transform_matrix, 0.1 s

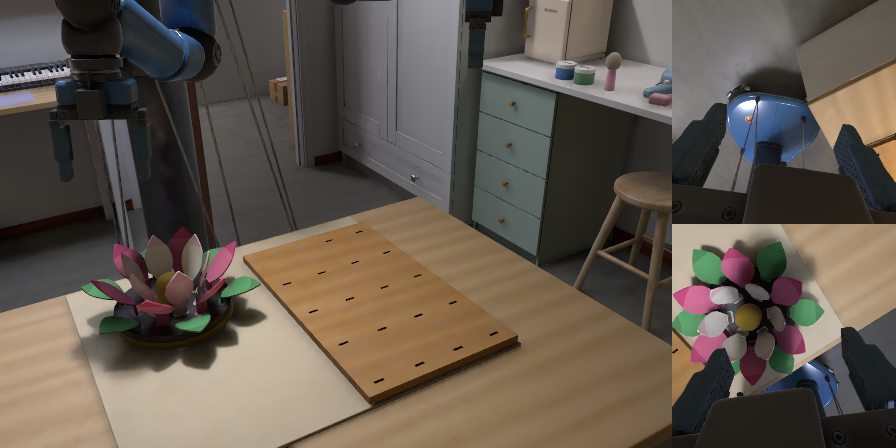R 75 -565 249, 0 -18 -98, -96 -27 5, 94. L 571 22 280, 0 0 -100, 0 -100 0, 94. Base. Camera 553 -1325 581, -18 87 -45, 98 19 -3
right matrix: 0.272 -0.962 0.002 0.075 -0.947 -0.268 -0.175 -0.565 0.169 0.046 -0.984 0.249; gripper: 0.094
left matrix: 1.000 0.000 0.002 0.571 0.000 -1.000 0.002 0.022 0.002 -0.002 -1.000 0.280; gripper: 0.094
base: 0.000 0.000 0.000

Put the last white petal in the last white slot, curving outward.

done
